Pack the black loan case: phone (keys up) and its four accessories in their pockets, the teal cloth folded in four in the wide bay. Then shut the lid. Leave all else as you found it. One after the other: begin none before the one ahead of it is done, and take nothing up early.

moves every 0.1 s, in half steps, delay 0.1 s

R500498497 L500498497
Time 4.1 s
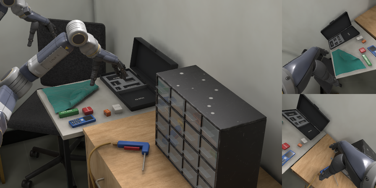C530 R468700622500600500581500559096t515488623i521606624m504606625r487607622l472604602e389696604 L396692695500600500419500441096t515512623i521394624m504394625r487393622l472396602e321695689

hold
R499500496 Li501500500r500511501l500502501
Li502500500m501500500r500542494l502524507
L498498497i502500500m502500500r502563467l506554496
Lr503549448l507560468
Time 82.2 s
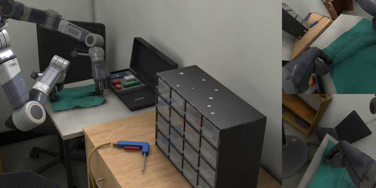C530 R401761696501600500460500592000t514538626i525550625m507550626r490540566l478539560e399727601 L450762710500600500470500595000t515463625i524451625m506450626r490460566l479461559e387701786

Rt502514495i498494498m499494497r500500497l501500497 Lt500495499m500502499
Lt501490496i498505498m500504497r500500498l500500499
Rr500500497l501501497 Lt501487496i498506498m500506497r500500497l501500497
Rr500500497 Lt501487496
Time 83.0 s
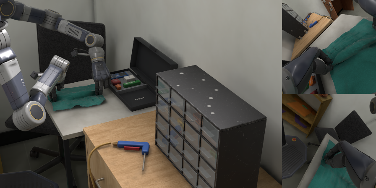C530 R401762697500600500460500592000t514538625i524549625m506550626r490540560l479540554e399727601 L450762711500600500470500595000t515463625i524452625m507451626r491460561l479460555e387701786

R498464501r500501498l500501498 L498462501l500500498
R498448501l500501498 L496448501r500499497l500499498
R497436502 L495434503l500499498e506464515
R496424508r499501499 L495422506r499499498e507456517
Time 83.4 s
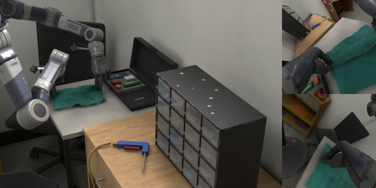C530 R401751697500600500460500592000t514538625i524549625m506550626r491541557l478541551e404726603 L450751711500600500470500595000t515463625i524452625m507451626r491459557l479459552e388696788

R497416509 L494416509r499499499l500499499e506458515
R497414509r500501499 L494414509e505460514
R496426508r500502499 L495426506r500498499e506466508
R496448505 L496446505e503476505
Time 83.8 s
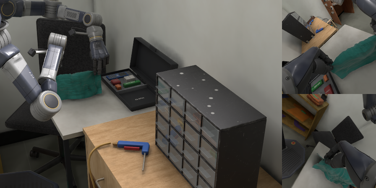C530 R401733699500600500460500592000t514538625i524549625m506550626r490542556l478541551e415719609 L449733713500600500470500595000t515463625i524452625m507451626r490458556l478458551e388687792

R497470502 L497468502e502484503
R498488501
L497498500
R499500498
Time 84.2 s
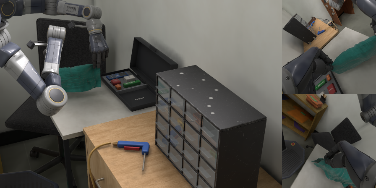C530 R401729700500600500460500592000t514538625i524549625m506550626r490543556l478541551e418717611 L449729713500600500470500595000t515463625i524452625m507451626r490457556l478458551e389685792

hold
hold
hold
hold
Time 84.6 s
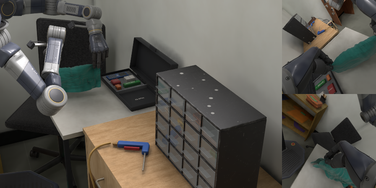C530 R401729700500600500460500592000t514538625i524549625m506550626r490543556l478541551e418717611 L449729714500600500470500595000t515463625i524452625m507451626r490457556l478458551e389685792

hold
hold
hold
hold
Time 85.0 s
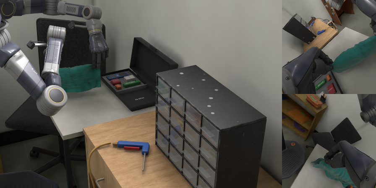C530 R401729700500600500460500592000t514538625i524549625m506550626r490543556l478541551e418717611 L449729714500600500470500595000t515463625i524452625m507451626r490457556l478458551e389685792

hold
hold
hold
hold
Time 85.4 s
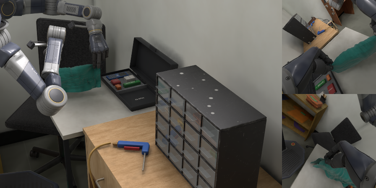C530 R401729700500600500460500592000t514538625i524549625m506550626r490543556l478541551e418717611 L449729714500600500470500595000t515463625i524452625m507451626r490457556l478458551e389685792

hold
hold
R508506490 L509506489
R518514477 L518514477
R526522467 L525522466
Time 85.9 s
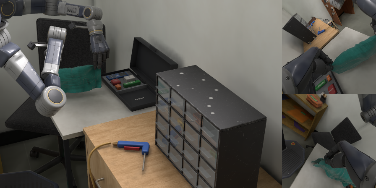C530 R402730698500600500460500592000t514538625i524549625m506550626r490543556l478541551e417717610 L451730712500600500470500595000t515463625i524452625m507451626r490457556l478458551e389685792

R529528461e469510458 L529526461
R525534458 L525532458
R519538457 L519538457
R514540456 L514540456e526512467
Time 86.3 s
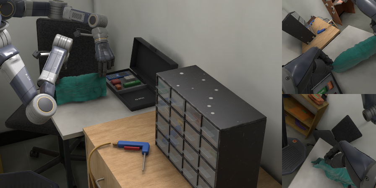C530 R408737690500600501460499592000t514538625i524549625m506550626r490543556l478541551e410720601 L456737704499600500470500595000t515463625i524452625m507451626r490457556l478458551e396688785

R511542456 L512540458
R514542456 L512542458
R514542456 L512542455
R511542456 L511542456
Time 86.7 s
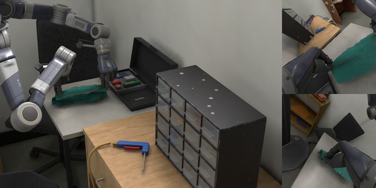C530 R411746680500600501460500592000t514538625i524549625m506550626r490543556l478541551e398724594 L459746694499600500470500595000t515463625i524452625m507451626r490457556l478458551e401691777

R511542456 L512542458
R512542458 L512542458e519514457
R512540458 L512540458
R509534464 L509534464
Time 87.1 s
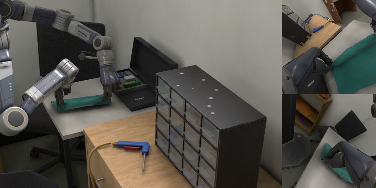C530 R414756671500600501460500592000t514538625i524549625m506550626r490543556l478541551e387725588 L463756685500600500470500595000t515463625i524452625m507451626r490457556l478458551e405695768

R508526473t501513496 L506524474
R502512486t501507497i499500500m500500498r500499502l500499501 L502512486t501492497i499500499m499500498r500501502l500501501
Rt501498499i500509501m500509500r500499504l500499503 L499502496t500502499i501488502m499491499r500501504l501502505
Rt501491499i500515500m500515499r500497507l500499505 Lt500508499i501485501m499485499r500503507
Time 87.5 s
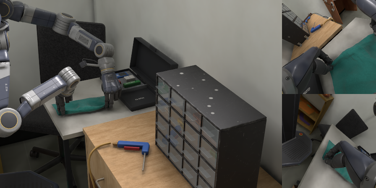C530 R416760666500600501460499592000t515539625i524550626m506551625r490542557l478541552e382725585 L464761679500600500470500595000t515462625i524450625m507449626r490458557l478459552e407698762

R498496501t500489500i500511499m500514500r500498507l501499504 L498494501t500511500i500486500m500486500r500502507l500501506
R498484501i500509499m500507500r500499505l500500502 L497482502m500492500
R498468501l500500502 L497466502t500503500l500500502
R500452500500504500500t500499500r500500502 L493450505500496500500i499499500r500500502l501500501
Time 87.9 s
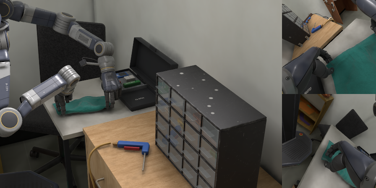C530 R416758666500600500460500592021t515529624i524564625m506565625r490540565l478540556e382725585 L464758680500600500470500595022t515472624i524435626m506434625r490460565l478461559e408697762

R504444499501510502500t500497500i500504501m500503500l500500502 L490444510500490500500t500503500i499497500m500497500e501468526
R513460498500520503500t500491500i500509501m500509500 L478460518497480502500t500509500i500491500m500491500e490474538
R520482498501530504500 L468480525495470503500i500492500
R524492496501536504500l501499501e486502498 L463490528495464503500
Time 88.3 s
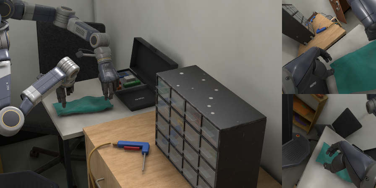C530 R418749665499600501470499595034t515523624i524571626m506571625r490540566l478540558e385723585 L461749682499600499459501591034t515477624i524429626m506428625r490460566l479461559e407692768

R524492496501536504500 L461492527496462505500
R524492496501536504500 L462492526496462505500
R524494496502536506500 L463492528495464503500
R524494496501536504500 L463494528495464503500
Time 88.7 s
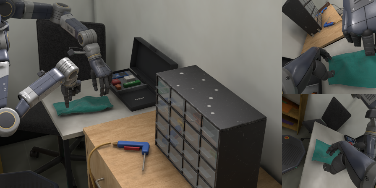C530 R424747664494600503501497600040t515519624i524574626m506574625r490540566l479539559e381725585 L452747689497600494433503574040t515481624i524426626m506425625r490460566l479461559e399691780

R524494496501536504500 L461494527496462505500
R524494500501536504500 L459496521496462505500e470516521
R524496503501536504500 L458498517496464505500e471522515
R526498509501536504500 L456500514496464505500e472530509
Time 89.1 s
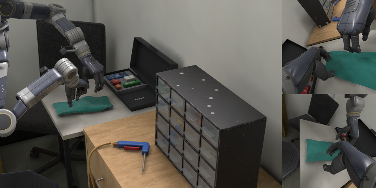C530 R429746664492600505525497597040t515519624i524574626m506574625r490540566l479539559e378726587 L445746693497599491417502556040t515481624i524426626m506425625r490460566l479461559e393694785

R527498515501536504500 L455502512496464505500e473534504
R527500518501536504500 L458502510496466505500e476534500
R526500521501534504500 L462500509496468505500e479530498
R525500519501534504500 L470500506497476502500
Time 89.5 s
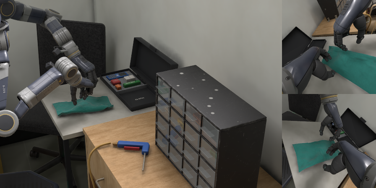C530 R435746667489599508550498586040t515519624i524574626m506574625r490540566l479539559e379729590 L436747696496599486405501532040t515481624i524426626m506425625r490460566l479461559e387701786

R521500517500530503500 L481500504498484501500
R516500513500522503500 L490498502
R511500509501514502500
R505500504500508500500
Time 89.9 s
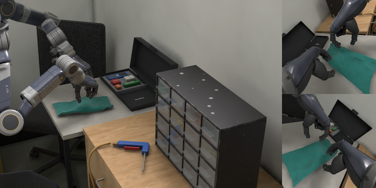C530 R440746670488599510566500575040t515519624i524574626m506574625r490540566l479539559e382731594 L432746697497599485402500522040t515481624i524426626m506425625r490460566l479461559e384705786

hold
hold
hold
R497514502 L500512490
R495528506 L503526481
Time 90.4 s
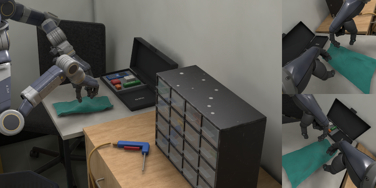C530 R441747671489599511568500573040t515519624i524574626m506574625r490540566l479539559e381731596 L433747697497599485403500522040t515481624i524426626m506425625r490460566l479461559e385705785

R494544509 L505544472
R492554510e468512510 L505554469e509524472
R493548507 L503548481e505518479
R496534505 L500536493
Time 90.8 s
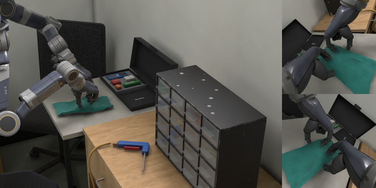C530 R440757673488599511568500573040t515519624i524574626m506574625r490540566l479539559e375734598 L434757691496599485403500523040t515481624i524426626m506425625r490460566l479461559e386710780

R497522502 L497526500
R497516502 L498520501
R497510500
L498504501m500500501
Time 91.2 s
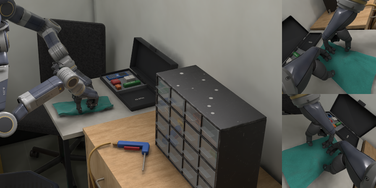C530 R439761673489599511568500573040t515519624i524574626m506574625r490540566l479539559e374735598 L434762690497599485403500522040t515481624i524426626m506426624r490460566l479461559e385712779

Rm500501501
Rt500505500i500494500m500497501 Lt500496500i500505500m500502501
Ri500493500m500496501 Lt500495500m500504501
Rt500505500i500493500 Li500506500
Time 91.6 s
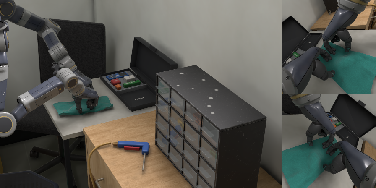C530 R439762673489599511568499573035t515522624i524571626m506573625r490540566l479539559e373735598 L434762690497599485403501522037t515479624i524429626m507427625r490460566l479461559e385712780

Rt500504500i500493499m500496500 Lt500496500i500506500m500504500
Rt500504500i500493499m500496500 Lt500496500i500506500m499505500
Rt500504500i500494500m500496501 Lt500496500i500506500
Rt500505500i500495500m500496500 Lt500496500i500506500m499505500
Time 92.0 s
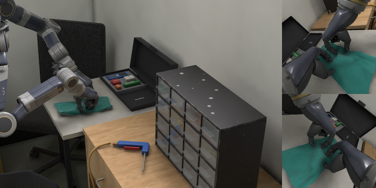C530 R439762674489599511568499573024t515527624i524562625m507569625r490540566l479539559e373735598 L434762690497599484403501523026t515474624i524436626m507430625r490460566l479461559e385712780

Rt500505500i499495500m500496500 Lt500496500i500506500
Rt500505500i499494500m499495500 Lt500496500i500506500m500505500
Rt500505500i500495500 Lt500496500i500506499
Rt500505500i500494500m499501500 Lt500496500i500507499m500505500
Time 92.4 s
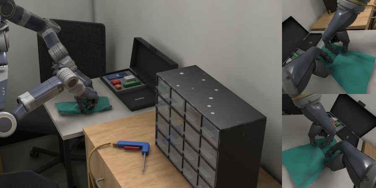C530 R439761674489599511568499573014t515532625i524555626m507567625r490540566l479539559e373735598 L434761690497599484403501523017t515470624i524443626m507432625r490460566l479461559e385712780

Rt500505500i500494500 Lt500496500i500506500
Rt500505500i500494499m500501500 Lt500495500i500505500m499505500
Rt499505500 Lt499495500i500506499m499505500
Rt499506500i500496499m500501501 Lt499495500m499506500
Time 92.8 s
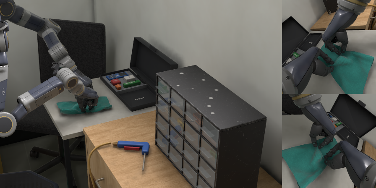C530 R439762674489599511568499573007t516537625i524550626m507568625r490540566l479539559e373735598 L434761690497599484403501523009t515465625i524449626m507434626r490460566l479461559e385712780

Rt499508500i499497499 Lt500494500
Rt500508499 Lt500493499m500506499
Rt500506498i498495499m499498500 Lt500492499m500506499
Rt501512496i497493497m499494499r500501498l500500499 Lt500492499m500506499
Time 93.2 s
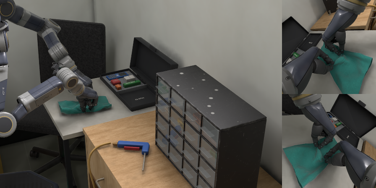C530 R439761674489599511568499573005t515540626i525551626m507569625r490540566l479539559e373735598 L434761690497599484403501523003t515462625i525450626m507437626r490460566l479461559e385712779

Rt501514495i497492497m499493498r500500497l501500497 Lt501495499i498502499m499502499
Rr500500497 Lt501492497i497505498m499504498r500499499l500500499
Rm500496499r500500497l501500497 Lt501489496i497507498m499506498r500500497l500500497
Rr500500497
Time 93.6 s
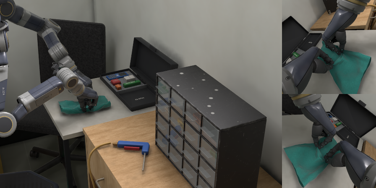C530 R439762674489599511568500573000t514541625i525550625m506563624r490540563l479539557e374735598 L434762690497599484403501523000t514459625i525449626m506439625r490460566l479461559e385712779

Rr500500497l500500498 Lm500503499r500500497l501500497
R500502497r500500497l500500498 L500502503r500500497
R500492497l500500498 L500492503r500500497l501499498
R500480497r500501497l500501498 L498480501r500500497l500500498
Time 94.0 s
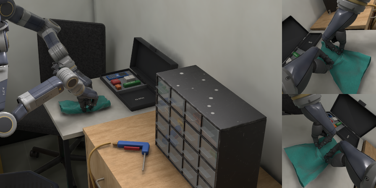C530 R439761674489599511568500573000t513542625i525550626m506563624r491540560l479539554e374735598 L434761690496599484403500522000t514458625i525449626m506442624r491460562l479461555e385712779

R499464498 L498464501r500500497l500500498
R499450498l500501499 L497450502t502493498i498506498l500500498e518476505
R499436498r499501499l500501499 L497436502t502495499i498505499m500499501r499499499l500499499e524470503
R499426498 L498426501r499498500l500499501e526468502
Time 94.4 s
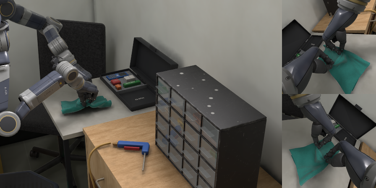C530 R439753673489599511568500573000t513542625i525550626m506563624r491541557l479540552e377734598 L434753690497599485403500522000t513458624i525449626m506442624r491460559l479460553e387709780

R499418498r500501499l500501499 L498420501r500498501e528466498
R500414500r500501499 L500416500t502495498i498506498m500501500r500499501e530462498
R508416501502498499500 L507416503502498499500t502494498m500501499e532460497
R523424506500496497500r500501499 L520424508t502493498i498507498e530458494
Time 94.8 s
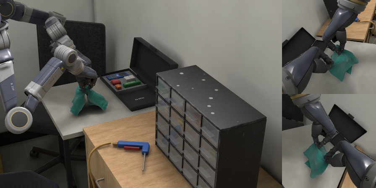C530 R440733674489599511568499574000t513542625i525550626m506563624r490542556l478542551e394726594 L435733691497599485402500522000t513457624i525449626m506442625r490458560l479459554e395700780

R550450512502494496500 L545450512502496496500t502492497m500502499r500499499l500500499e521470495
R571476519503492493500 L566478518503492493500t502491497i497508497r500499498e514480495
R584492522504492492500 L577494520503490491500r500499498l500499498e511488495
R585498521504492492500 L581500522503492491500r500499498e510490493
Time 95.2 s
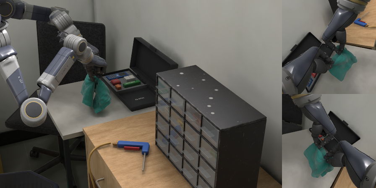C530 R452726677492599512564496577000t513542625i525550625m506563624r490543556l478542551e405720594 L446726693501599487402503517000t514456624i526449626m506442624r490458558l478459553e398695779

R587502520503490491500 L581502522503492491500e510492493
R587502520503490491500 L579500523503490491500l500500499e512492489
R585500521505492489500 L579502523503490491500r499500499e514492485
R584500519505492489500 L578502521503490491500
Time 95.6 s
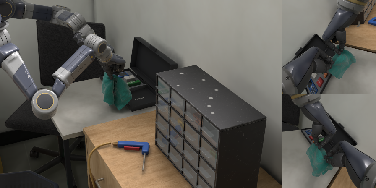C530 R471726681497599514558491581000t513542625i525550625m506563624r490543556l478542551e414714598 L464726697508599489401509511000t514456624i526449626m506442624r490457557l478458551e401693777

R576502518504492492500 L570502520504492492500
R565502516503494493500 L560502517504494492500
R548500510503496493500 L544502514503494493500
R531500505501498494500 L526502509
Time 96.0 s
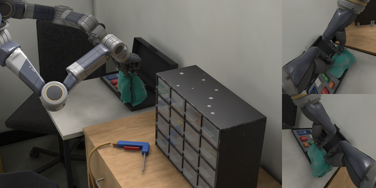C530 R488726686501599516553486584000t513542625i525550625m506563624r490543556l478542551e423708605 L479726701513599492401514505000t514456624i526449626m506442624r489457556l478458551e404691773

R514500502 L512502506500498497500
hold
L498502501
hold
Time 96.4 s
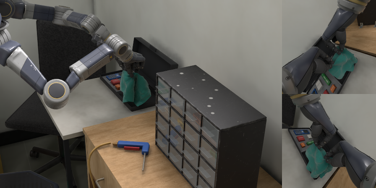C530 R490726686502599516552485584000t513542625i525550625m506563624r490543556l478542551e424708606 L481726702514599492401515505000t514456624i526449626m506442624r489457556l478458551e405691772

hold
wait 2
R496488498 L496488501e504488502
R493476497 L494476499
R489462495 L489462498
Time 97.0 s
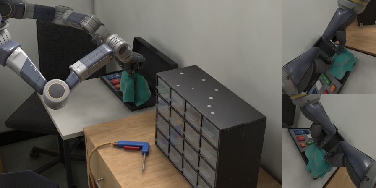C530 R490726686502599516552485584000t513542625i525550625m506563624r490543556l478542551e424707606 L481726701515599492401515505000t514456624i526449626m506442624r489457556l478458551e405691773

R482452491e509476489 L481452494
R465456481498500504500 L463458485498500504500t502494498i497507498m499500500
R445466473497500507500 L445468473497500507500m500501500r500500501l501500501
R430476466496500508500 L430478466497500507500e507490495
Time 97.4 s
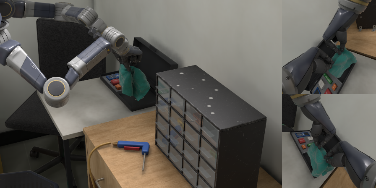C530 R485717684501599516553486584000t513542625i525550625m506563624r490543556l478542551e424704603 L477717700514599492401514504000t514456624i526448626m506442624r489457556l478458551e406687773

R422482462496498508500 L422480464496500508500t502495499m501500500r500501502l501501502e505494497
R418484460496498508500 L418484462497500509500t502494498e508498490
R417484461495500511500 L418486462497500509500t502493498m500501500e512494482
R417486461495500511500 L420486463497500509500t502492497i497508497r500500499e512498482
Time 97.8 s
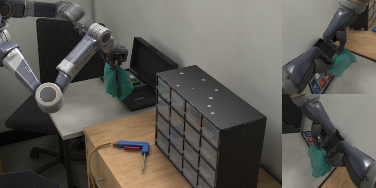C530 R469713676496599513553490584000t513542625i525550625m506563624r490543556l478542551e419707595 L461713692508599489400509504000t513457624i525449626m507442624r490458558l478459553e407685771

R419486461494500509500 L420486463494502509500t503491497m499502499l500499499e512496479
R428486467494500509500 L428488467496502508500r500499498e513496476
R439488472496498508500 L440488473497500507500l500499499
R456492479496498505500 L457492481499500506500l500500499
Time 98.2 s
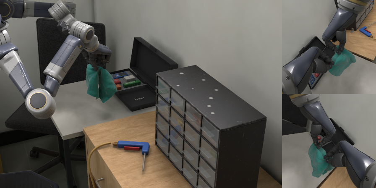C530 R453710668490599510554497584000t513542625i525550625m506563624r490543556l478542551e413708589 L444710683502599486400503504000t513457624i525450626m506443624r490458557l478459552e410685767

R471494486498500504500t503511497 L473496489498500504500
R485494493t503503499i499500500m500502501r500499502l500499501 L485496496
Rt502488500i501514501m500507501r500499504l501498506
Rt502478499i499522500m500511501r500498508l501498505
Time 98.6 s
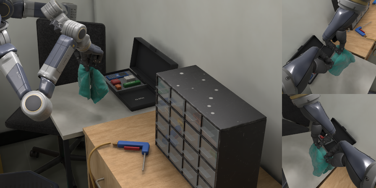C530 R446709665488599509554499584000t513542625i525550626m506563624r490542556l478541551e410709587 L438709680500599484400500504000t513457624i525450626m506443624r490457556l478458551e412685764

Rt501478499i499520499r500499505l500499503 Lt503492498i498505498
Ri499513499l500500502 Lt503495498i499503499m500499500r500500501l501500501
R497498500t500495500r500500502 L498498501i499502499r500501502l501501502
R503498491l500500502 L498490501503500500500r500501503l501501502
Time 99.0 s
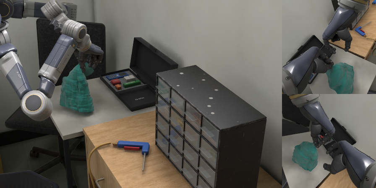C530 R446708664487599509554499584038t515520624i524573626m506574625r490540563l478539556e410709587 L437709680499599484400500504000t512457624i524453625m506443624r490457557l478459551e412685764

R510496479r500500502l500500502e494492487 L497478500507500500500t503495499l501501502
R517496461r500500502 L497464500510500500500
R523500450l501500501 L496452501512500499500t504495499r500500501e516452484
R524516447498498497500 L497448502514500500500i500501500l500500501e515434480
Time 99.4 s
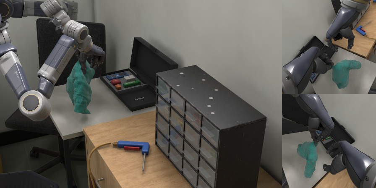C530 R449708660487599509554500584041t515519624i524574625m507574625r490540565l478539559e409708585 L437704681499599489400500504000t511457624i523454624m506442624r490458560l479460554e414681761

R521536446495494493500 L496450501514500500500e512426482
R518554446493492490500 L496460501512500499500e506434491
R517566444492492489500 L495472503507500500500e501456494
R516566450494494487500 L497484502e500482500
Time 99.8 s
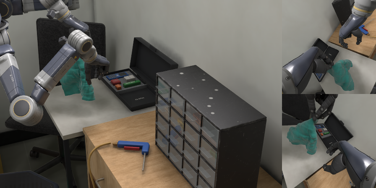C530 R454715647491599506550500586041t515519624i524574625m506574625r490540566l479539559e401712582 L437694681500600499400500504000t512456624i524454624m506442624r490458560l478460555e416666758

R514558456494494487500 Le500494503
R510542469493494490500
R505528479
R501512492
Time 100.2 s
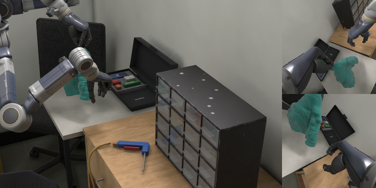C530 R458728637499600501546500589041t515519624i524574625m506574625r490540566l479539559e391718582 L437692681500600500400500504000t512456624i524453624m506442624r490458560l478460555e416663757

R499502498499500498500
hold
hold
hold
